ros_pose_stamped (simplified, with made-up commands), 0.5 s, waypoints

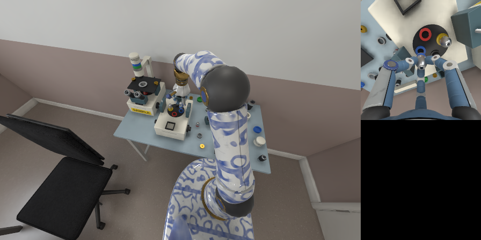R 490 251 180, -1 1 -100, 90 45 0, 17, tips 0 -15 146, 15 9 146, -14 9 146. Base. Camera 10 165 715, 55 11 -83, 19 -98 0
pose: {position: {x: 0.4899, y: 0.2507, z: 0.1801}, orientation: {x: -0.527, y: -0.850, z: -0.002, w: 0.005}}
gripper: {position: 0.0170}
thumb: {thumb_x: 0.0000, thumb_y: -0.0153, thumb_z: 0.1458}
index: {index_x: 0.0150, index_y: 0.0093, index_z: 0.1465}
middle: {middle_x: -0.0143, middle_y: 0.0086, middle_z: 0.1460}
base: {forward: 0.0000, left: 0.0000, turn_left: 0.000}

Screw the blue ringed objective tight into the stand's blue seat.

pose: {position: {x: 0.4902, y: 0.2507, z: 0.1770}, orientation: {x: -0.530, y: -0.848, z: -0.001, w: 0.005}}
gripper: {position: 0.0026}
thumb: {thumb_x: 0.0000, thumb_y: 0.0068, thumb_z: 0.1328}
index: {index_x: -0.0154, index_y: -0.0088, index_z: 0.1230}
middle: {middle_x: 0.0157, middle_y: -0.0074, middle_z: 0.1240}
base: {forward: -0.0001, left: -0.0001, turn_left: 0.000}
